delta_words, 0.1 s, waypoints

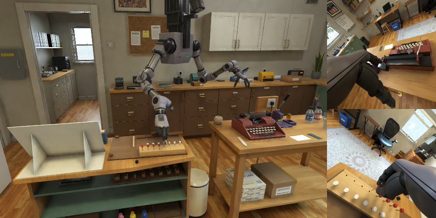R 4 514 1068, 0 100 0, 17 0 -98, 4, tips 15 36 124, 21 55 125, 5 55 125, -11 40 63, -27 38 57. L 715 352 1791, 0 100 0, -76 0 65, 96, tips 15 12 123, 26 -105 124, 5 -106 125, -16 -106 122, -40 -102 103. Base. Camera 1478, 0 30 95, 100 1 0

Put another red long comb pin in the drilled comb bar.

R up 28 away 1 tipaway 0 close 4t501509497i499493498m500495498r500500498l500500498 L right 0 B500500500
